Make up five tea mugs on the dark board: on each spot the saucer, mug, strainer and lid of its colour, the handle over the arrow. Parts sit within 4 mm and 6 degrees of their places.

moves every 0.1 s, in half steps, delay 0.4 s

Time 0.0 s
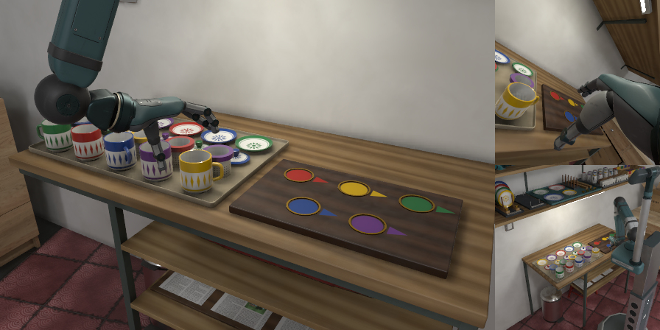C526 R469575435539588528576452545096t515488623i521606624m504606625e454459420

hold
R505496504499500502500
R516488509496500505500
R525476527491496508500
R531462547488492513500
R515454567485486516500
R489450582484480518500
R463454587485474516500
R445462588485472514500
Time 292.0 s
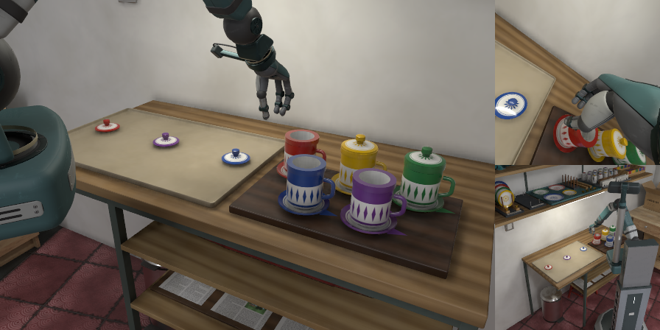C526 R507578493500600500565500576030t515524624i521569625m504569626e450463423

R404526560500478500500
R404526558499480502500
R404528558501480503500
R404530558502480501500
R404530558502480501500
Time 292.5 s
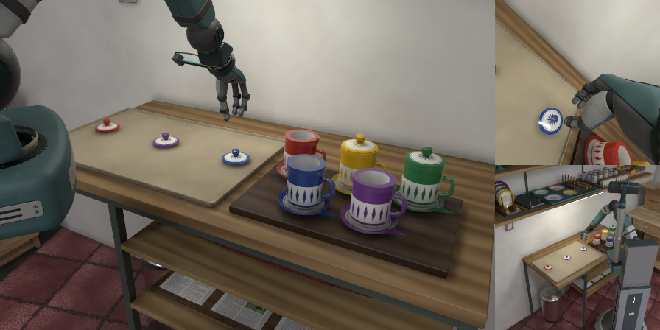C526 R483585508501600500549500587030t515524624i521569625m504569626e442466432

R404532558500480500500
R407534557500480500500
R412534554500482500500
R426530544502486501500
R439524533502488501500
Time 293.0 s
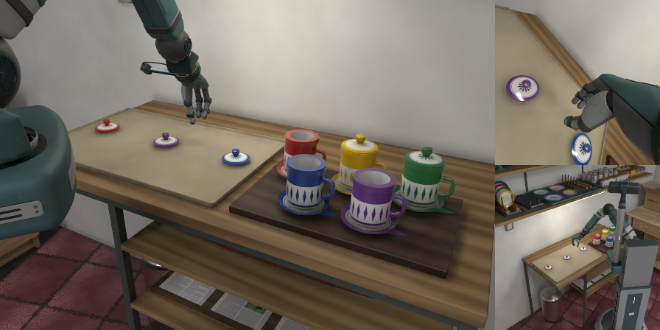C526 R459593523500600500532500595030t515524624i521569625m504569626e434473442

R462516522
R480508511
R492504504500498500500
R496502501
R497500501
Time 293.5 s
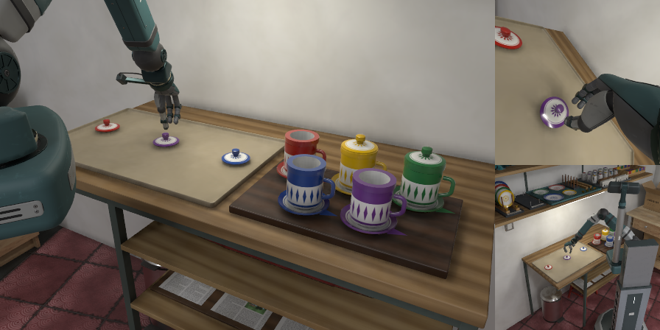C526 R440601534500600500519500598030t515524624i521569625m504569626e427481450

hold
hold
hold
R501510498
R499522497
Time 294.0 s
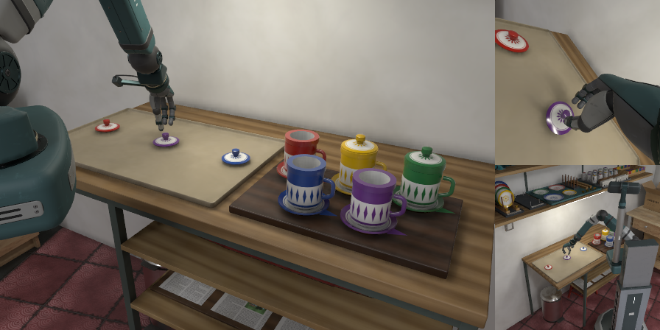C526 R438601535500600500518500598030t515524624i521569625m504569626e427481450

R500534500
R500538500
R500532500
R500518500
hold
hold
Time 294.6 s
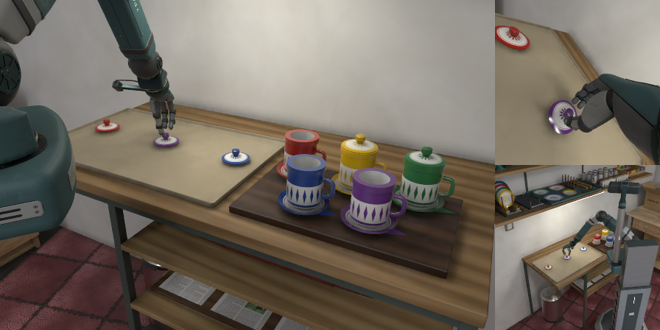C526 R438607535500600500518500598030t515524624i521569625m504569626e427486453

hold
Rt500506500i500497501m500494500
hold
Rt500506500i500496500m500494500
Rt500505500i500493500m500494500
Rt500504500i500493500m500494500
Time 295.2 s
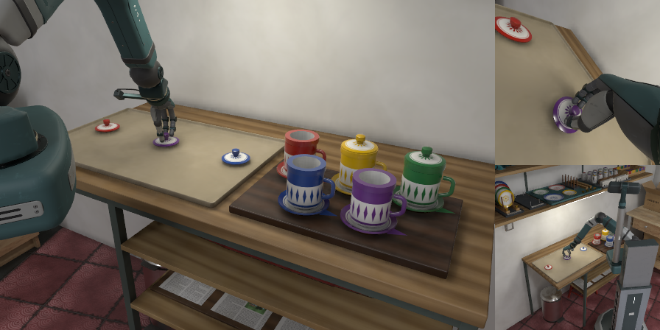C526 R438610535500600500518500598030t515524624i521569625m504569626e427487454

Rt500504500i500494500m500494500
Rt500501499i500498499m500499499
Rt500506498i500496498m501498498
Rt501511496i499493497m501497498
Rt501514495i499492497m501496498
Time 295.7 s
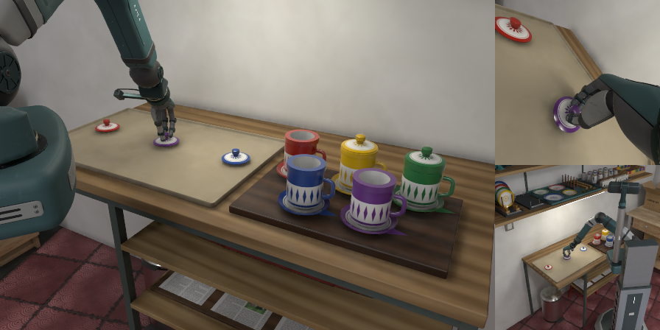C526 R438610535500600500518500598015t516531625i521561626m504560626e427487454

Rt501513496
hold
hold
hold
hold
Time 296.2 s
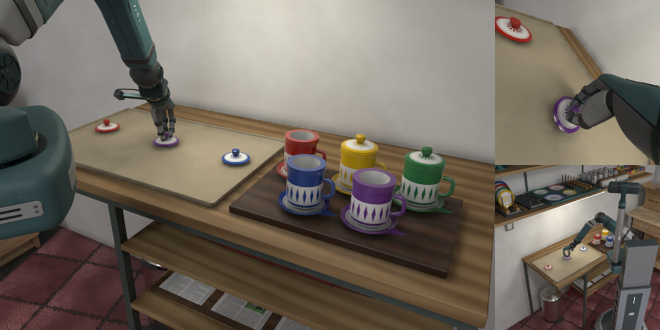C526 R438610535500600500518500598012t516533624i521560625m504560625e427487454

hold
R501492498
R503480499
R515466486500504500500
R536460465500508500500
R556454448500512500500
R571452434500516500500
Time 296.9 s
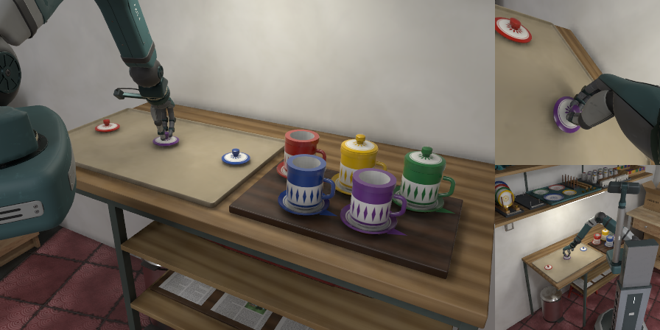C526 R438608535500600500518500598012t516533624i521560625m505560625e427486453

R577454428500518500500
R579458426500520500500
R584460424498520499500
R586462424498520499500
R585464422498522499500
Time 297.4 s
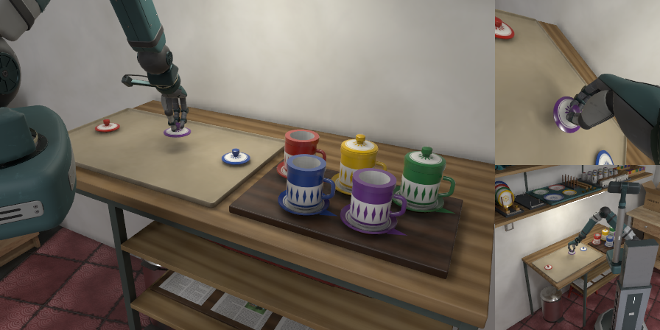C526 R452597522500600501529500596012t516533624i521560625m505560625e433473443

R585468422500522500500
R588470420500524500500
R588472420498524499500
R588474420498524499500
R588476420498524499500
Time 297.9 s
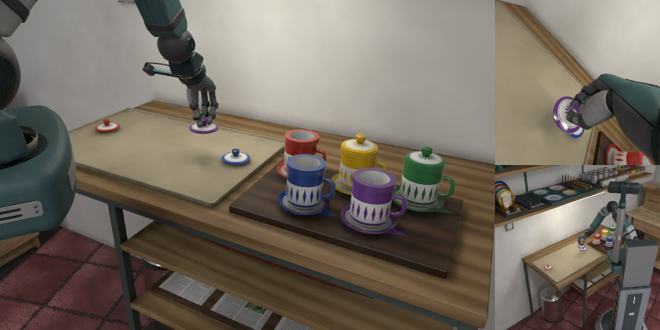C526 R474587502500600501547499588012t516533624i521560625m505560625e440463429

R590478419498524499500
R590478419500524500500
R591480417500526500500
R588484419500526500500
R588486419500524500500
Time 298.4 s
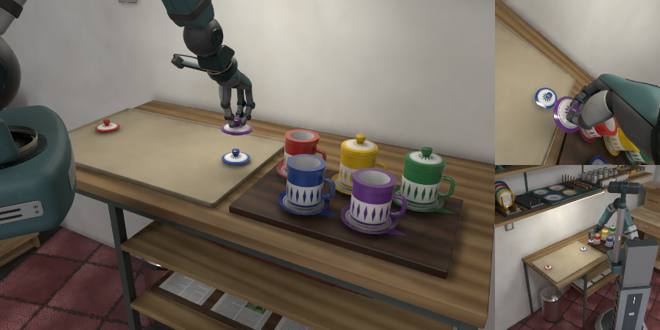C526 R495581482500600500565500576012t516533624i521560625m505560625e446458417

R589488417498524499500
R589490415498524499500
R589492417501524498500
R589494417501524498500
R589498417498522499500
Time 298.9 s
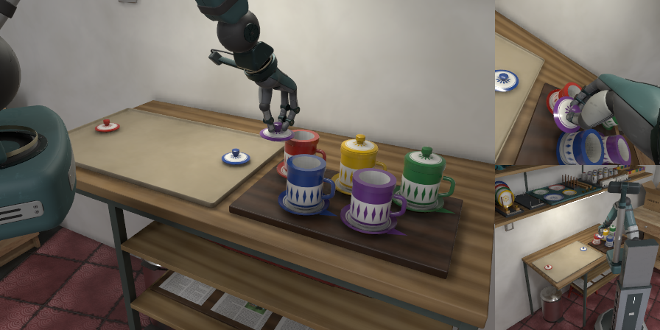C526 R518576462499600500581500559012t516533624i521560625m505560625e452456408

R589500417498522499500
R586504418500522500500
R578506424501518498500
R564508436499514497500
R546508454500510500500
